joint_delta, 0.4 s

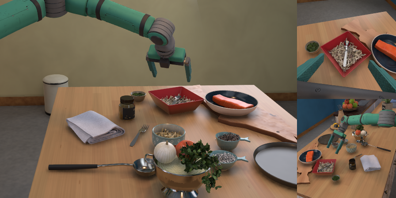R joints 1 112 113 77 106 78 -99, 805 -324 176, 63 22 -75, 32 -95 -1, 128. Camera -351 -1062 606, 75 55 -36, 60 -80 4

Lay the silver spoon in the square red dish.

done
